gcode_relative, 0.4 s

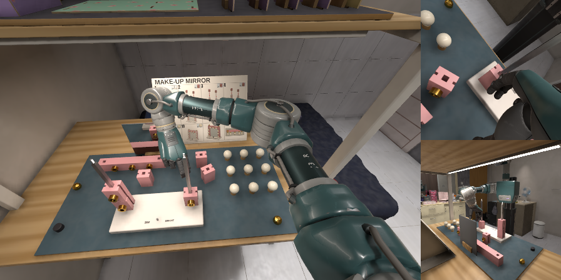R 507 -35 126, 12 1 -99, -99 -12 -12, 70, tips 15 5 124, 24 89 126, 7 90 125, -10 40 66, -22 39 60. Base. Head -17 45. Camera 132 -26 594, 68 -21 -71, -29 -96 0

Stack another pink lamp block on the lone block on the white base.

G91 G1 X5.3 Y-24.1 Z-6.1 A2.7 B0.1 C-33.6 S69.9
